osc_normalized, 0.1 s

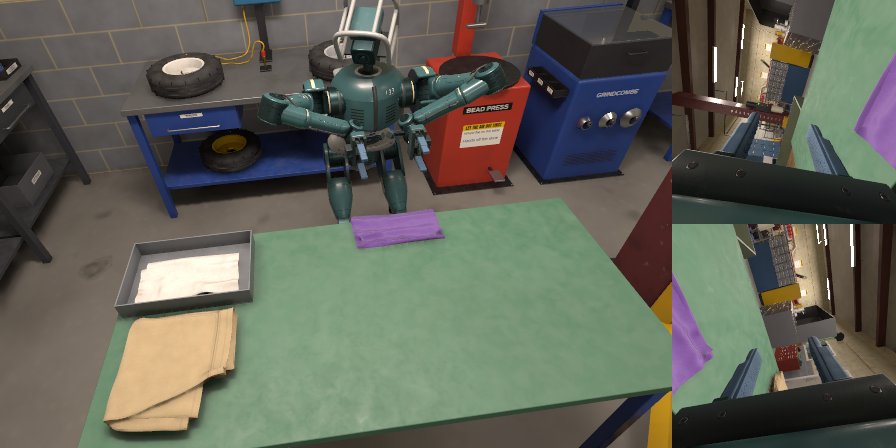R 462 -112 1040, 100 -2 -5, 5 -1 100, 61. L 468 84 1040, 100 -5 -5, -5 0 -100, 62. Base. Camera 1525 -349 1823, -72 9 -69, 17 98 -5

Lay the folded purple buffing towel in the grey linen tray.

[-0.002, -0.005, 0.001, 0.000, 0.000, 0.000, -0.12, -0.005, 0.000, 0.003, 0.014, -0.013, 0.008, -0.12, 0.000, 0.000, 0.000]
